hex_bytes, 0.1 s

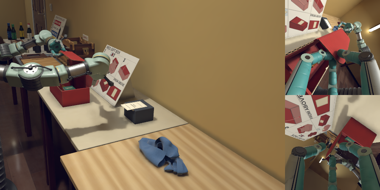R -215 435 1375, -21 50 84, -93 16 -33, 37, tips 0 -26 147, 23 13 147, -23 13 146. L -453 396 1664, 68 25 -69, 10 -96 -25, 8, tips 0 21 143, 7 -4 140, -7 -3 140. Base. Camera 635, 2 36 93, 100 -5 0

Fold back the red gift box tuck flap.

800800800800800800BDA8008008008008008008008008008447CC76C82A83070EBEC80080D7FF800800800800800800800800800
